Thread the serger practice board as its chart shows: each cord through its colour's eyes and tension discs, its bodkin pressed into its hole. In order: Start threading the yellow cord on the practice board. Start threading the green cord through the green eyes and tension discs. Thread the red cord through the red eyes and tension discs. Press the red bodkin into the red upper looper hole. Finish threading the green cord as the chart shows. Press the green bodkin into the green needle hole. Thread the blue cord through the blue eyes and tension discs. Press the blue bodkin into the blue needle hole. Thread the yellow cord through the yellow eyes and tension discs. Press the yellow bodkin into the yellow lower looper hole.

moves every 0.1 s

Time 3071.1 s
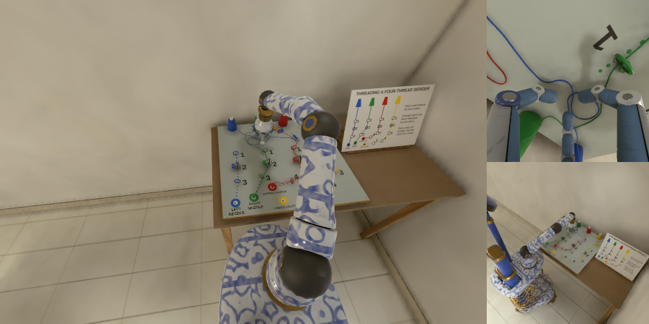C551 R525666419500599513410506457034t500475633i522512632m479512633e551580337 E494551

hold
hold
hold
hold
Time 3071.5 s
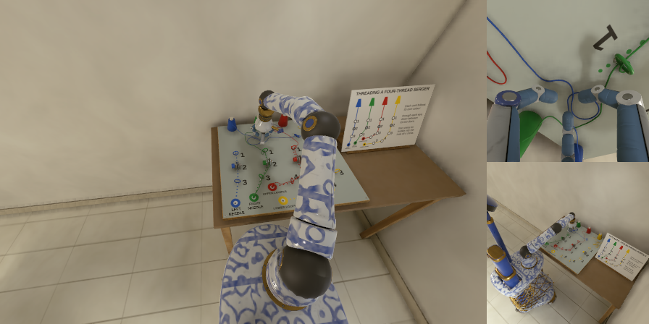C551 R525666419500599513410506457034t500475633i522512632m479512633e551580337 E494551

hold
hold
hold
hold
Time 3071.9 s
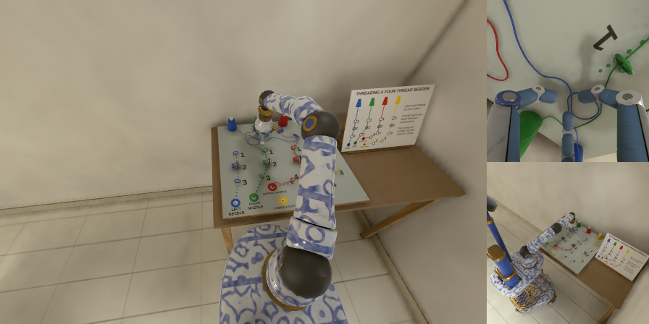C551 R525666419500599513410506457034t500475633i522512632m479512633e551580337 E494551

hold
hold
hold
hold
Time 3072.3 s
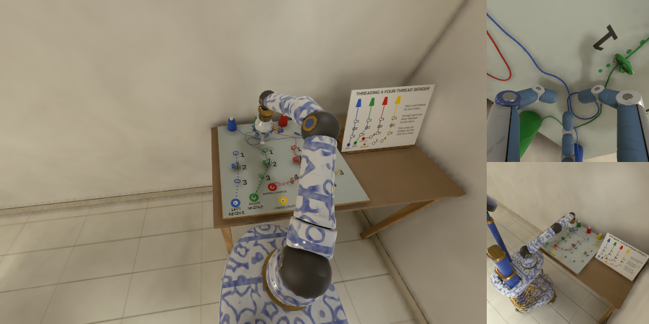C551 R525666419500599513410506457034t500475633i522512632m479512633e551580337 E494551

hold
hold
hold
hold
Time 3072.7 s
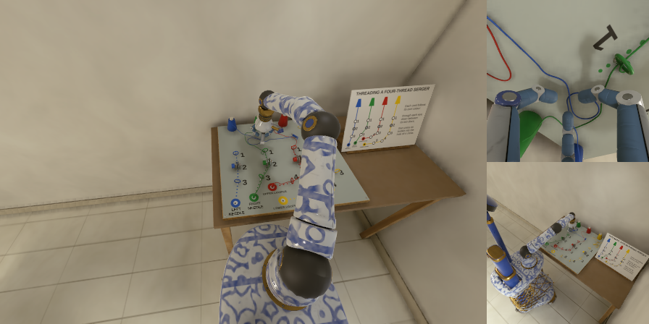C551 R525666419500599513410506457034t500475633i522512632m479512633e551580337 E494551

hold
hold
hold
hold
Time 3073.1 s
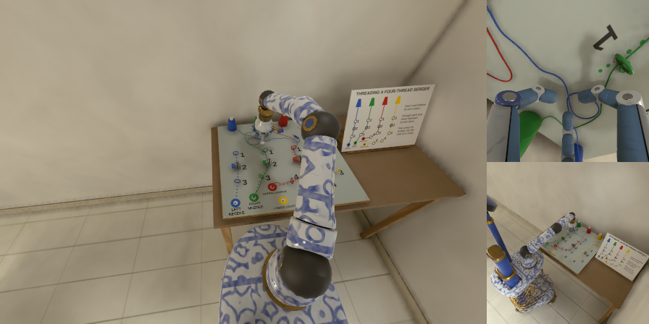C551 R525666419500599513410506457034t500475633i522512632m479512633e551580337 E494551

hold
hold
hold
R505496500t500503500i499500500m502499500
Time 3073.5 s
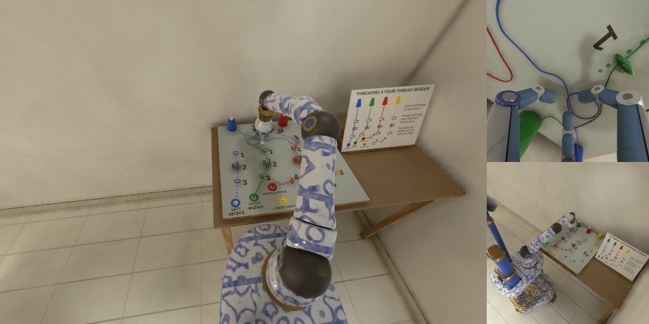C551 R525666419500599513410506457034t500475633i522512632m479512633e551580337 E494551

R511493501500502500500t500506500i496498500m505497500
R519493502500503500500
R525494503500504500500t500504500i496498500m505497500
R532495504499505500500t500503500i496498500e514505498
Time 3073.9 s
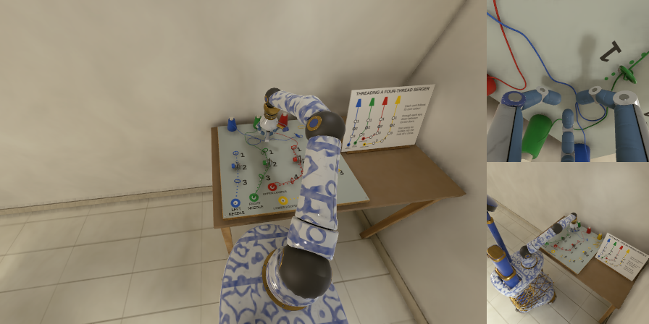C551 R533664420500599513408505461024t500481633i518511632m483510633e553579336 E494551

R538496505499506500500t500499500i499500500m501499499
R543498505499507500500t500501499i497498499m503498498
R545499505499508500500t500499500i500499500m501499500
R543500505499507500500t500502499i497498499m503498499
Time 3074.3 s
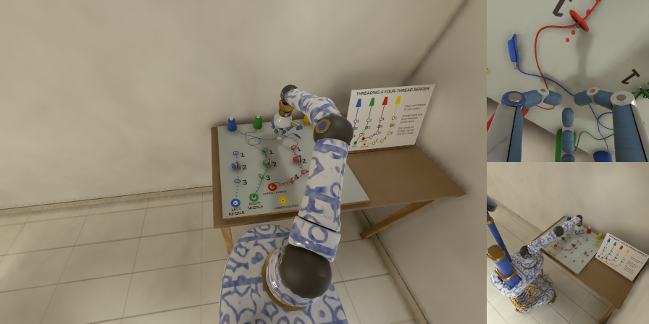C551 R551662422501599512404505471020t500481632i516509632m486508632e560583336 E494551

R539501504499506500500t500501501i499499501m499500501
R534502504499506500500t500501499i498499499m501499499
R529503503500505500500t500502499i498499499m501499499
R522503502500504499500t500501500i500500501m499501500
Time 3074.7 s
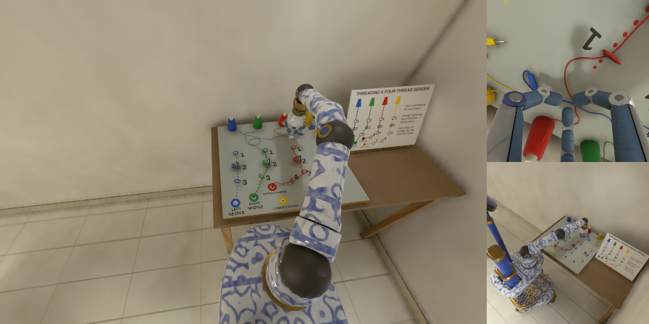C551 R566663423501599510402503479017t500483632i514508632m487507632e564589336 E494551

R515504501
R507502502i501501501
R502501501500501500500m499501501
R500500500
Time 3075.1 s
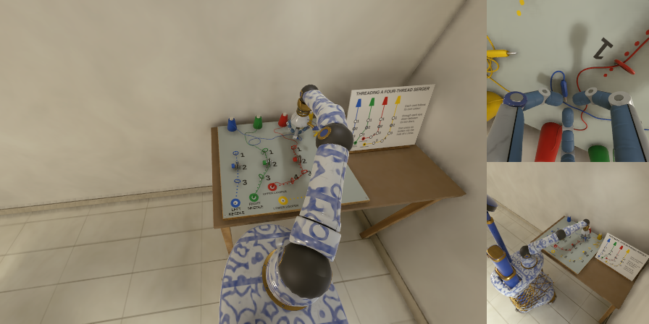C551 R570664424502599510402504481018t500483632i515508633m486508632e564591337 E494551

hold
hold
hold
hold
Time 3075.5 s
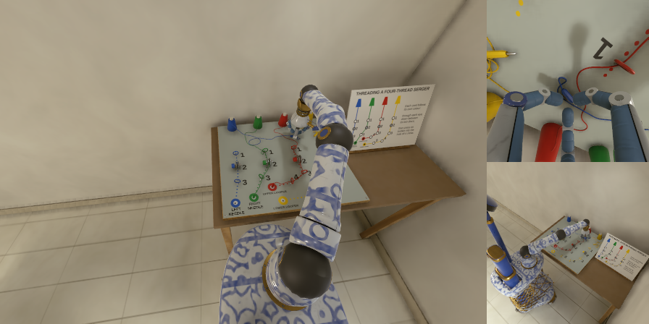C551 R570664424502599510402504482018t500483632i515508633m485509633e564591337 E494551

hold
R502506500
R503512500
R502514500
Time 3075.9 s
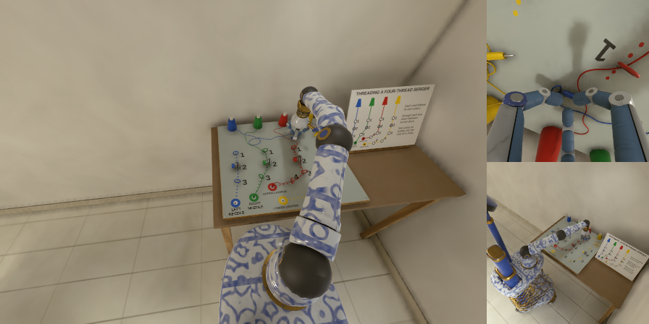C551 R571667424502600510402504482018t500483632i515508633m485509633e564592337 E494551

R501513500
R500508500
hold
hold
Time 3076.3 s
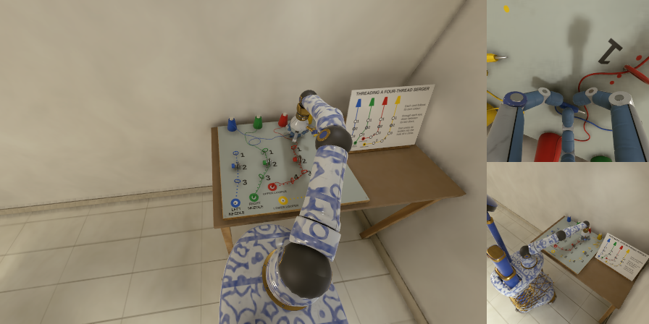C551 R571670424502599510402504482017t500483632i515508633m487508631e565593338 E494551

Rm498501503
hold
hold
Rm497501504
hold
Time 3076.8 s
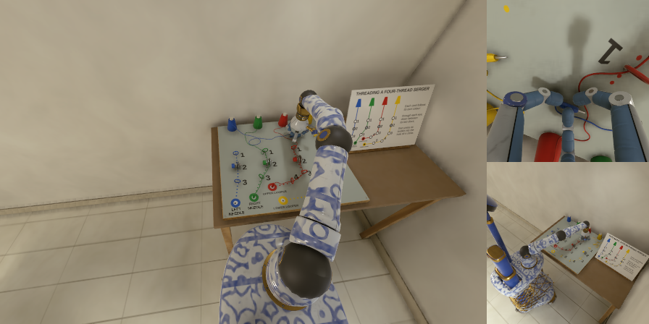C551 R571670424502599510402504482017t500483632i515508633m487508631e565593338 E494551

Rm496502504
Rm496502504
hold
R501502500m496502504
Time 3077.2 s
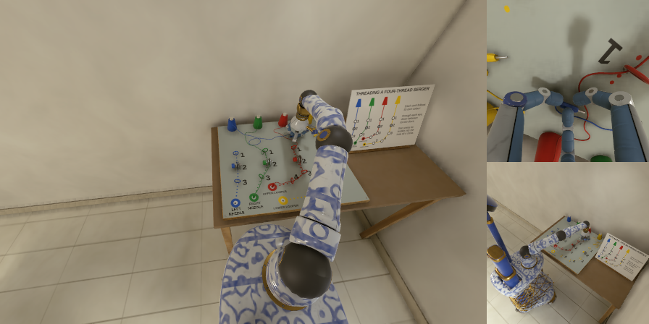C551 R571670424502599510402504482018t500483632i515508633m486508632e565593338 E494551

hold
R500502500m496502504
hold
R500501500
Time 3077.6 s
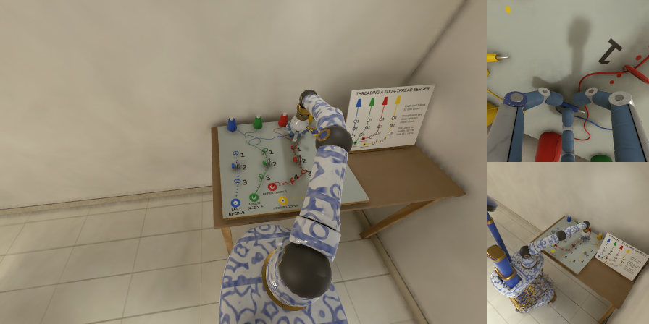C551 R571669424502599510402504482018t500483632i515508633m485509633e565593338 E494551

hold
hold
Rm497501503
R500501500
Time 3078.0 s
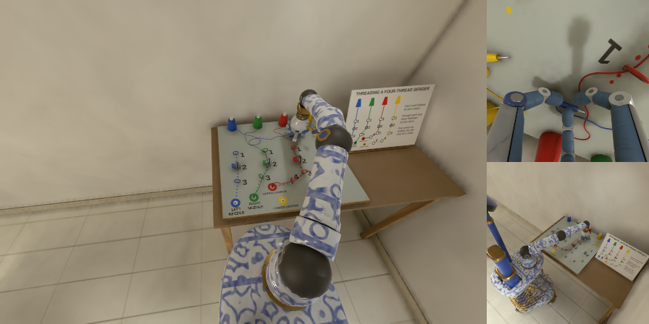C551 R571669424502599510402504482019t500483632i515508633m485509633e565593338 E494551

hold
R500501500m498501502
hold
R500500500
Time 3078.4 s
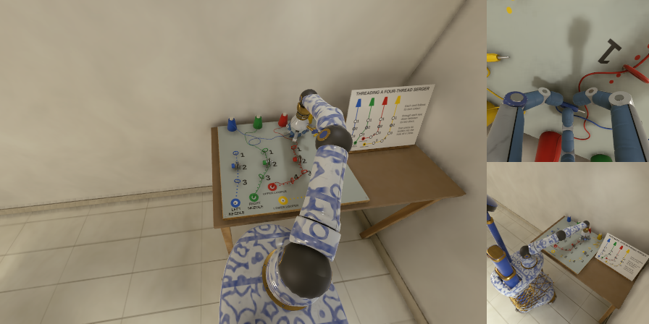C551 R571669424502599510402504482019t500483632i515508633m484509634e565593338 E494551

Rm499501501
R500500500
hold
R500499500
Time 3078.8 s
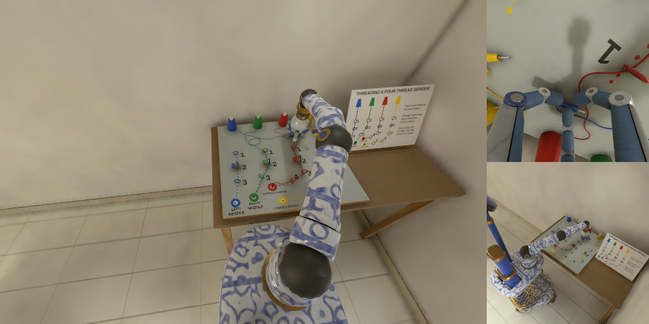C551 R571669424502599510402504482019t500483632i515508633m484509634e565593338 E494551

Rm500501500
Rm501500499
R500499500m501499498
hold
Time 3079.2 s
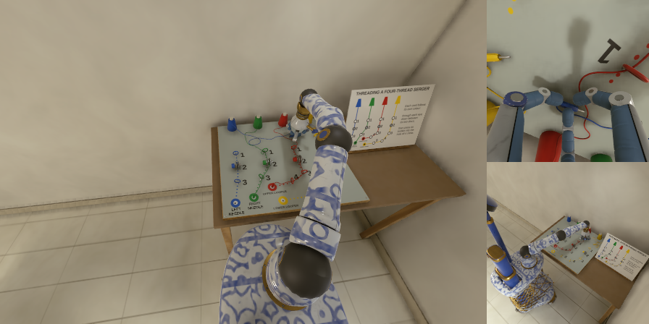C551 R571669424502599510402504482019t500483632i515508633m485509633e564593338 E494551

R500499500m501499499
R500499499
R500499499
R500498500
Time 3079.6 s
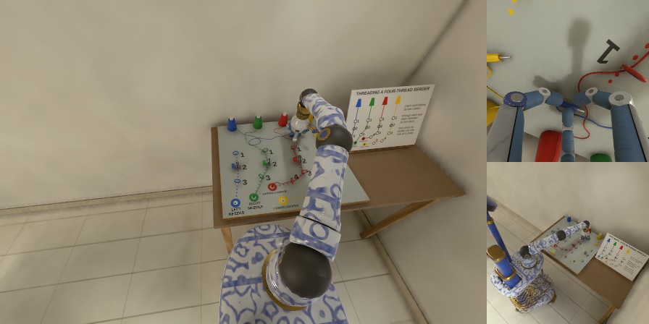C551 R571668424502599510402504482018t500483632i515508633m485508633e565593337 E494551

hold
R500499500
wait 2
R500499500t500498500i501501500m498501500
R500497500i502501500
R500494500
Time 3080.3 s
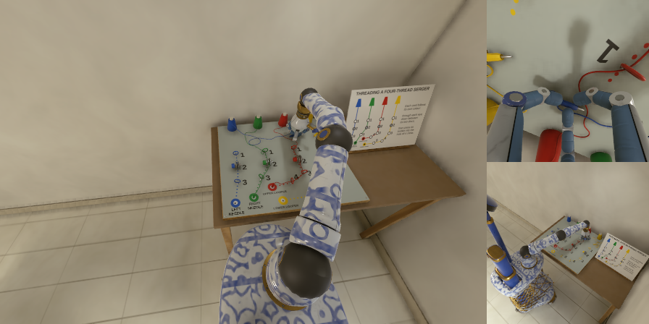C551 R571667424502599510402504482020t500482632i516509633m484509633e564592337 E494551

R500492500
R500492500
R500492500
R500493500
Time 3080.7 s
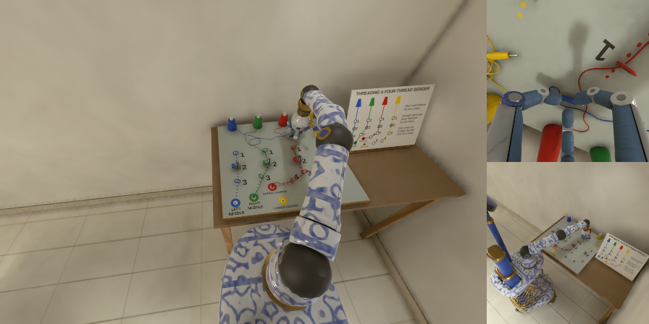C551 R571664424502599510402504482022t500481632i517510633m483509633e564591337 E494551

R499495499
hold
hold
hold
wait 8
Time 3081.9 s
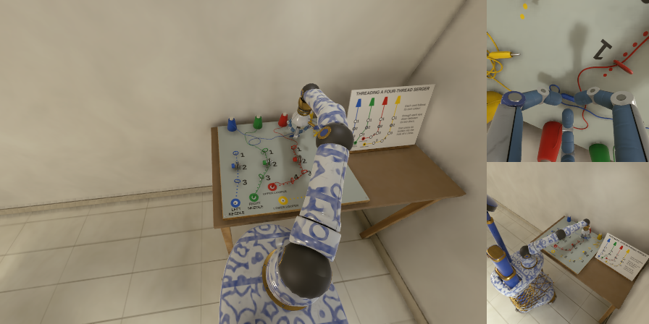C551 R571663424502599510402504482022t500481632i517510633m483509633e564590337 E494551

R498499501499493499500t500504500i497498500m503498500
R496499501499486498500t500502500i498499499m502499499
R495500501499483498500t500502499i497498498m503498498
R495500500499483498500t500499500i499500500m501500500
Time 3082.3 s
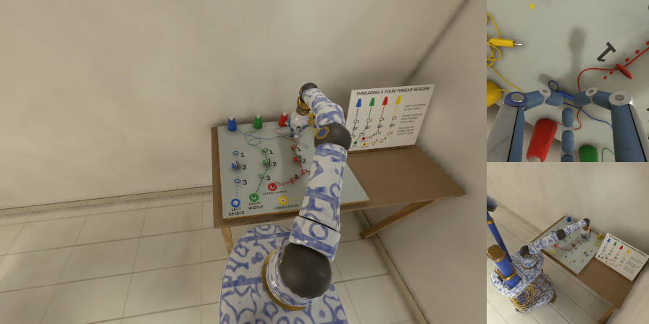C551 R569663424503600509406506465017t500484632i515508632m485508632e563591338 E494551

R495500501498484497500t500501499i498499499m502499499
R495500501498484497500
R494501501498483498500t500499500i500500501m500500501
R495501500498483498500t500501500i499499500m502499500
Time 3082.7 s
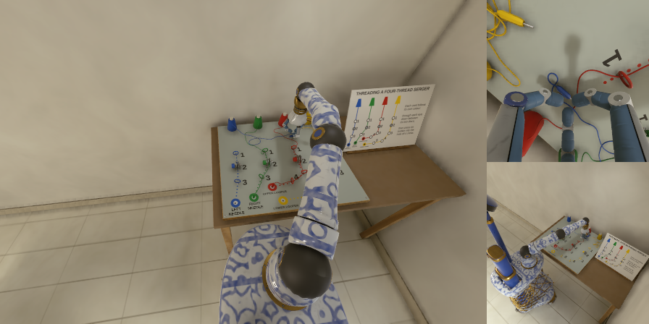C551 R567663424504600507419507442015t500484631i513508631m487507631e560593339 E494551

R495501500499484498500t500501501i500500501m500500501
R495501500499484499500t500501500i499499499m501499499
R495501501498483499500t500501500i498499499m502499499
R494502501498483498500i499500500m501500500
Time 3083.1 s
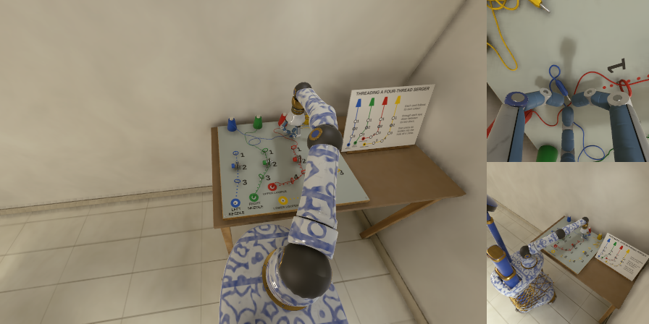C551 R565663425505600505436507424013t500485632i513507631m488507631e559595340 E494551

R494501501498484498500t500501499i498499499m502499499
R495500500498484499500t500501500
R495502500498483499500t500500501i501500501m499501501
R495502501498483498500
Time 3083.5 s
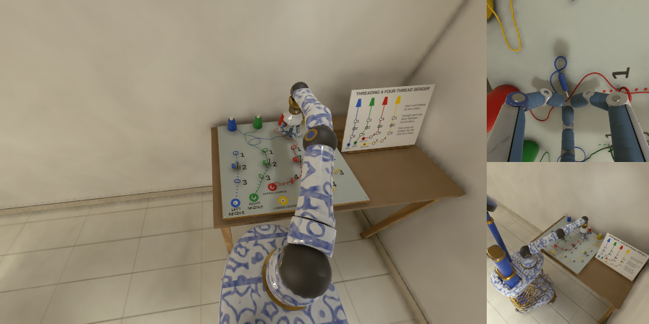C551 R562664425506600503457505410011t500486632i511506631m489506631e557597341 E494551

R495501501498484498500m498501502
R495501500498485499500
R497501500499490500500
hold
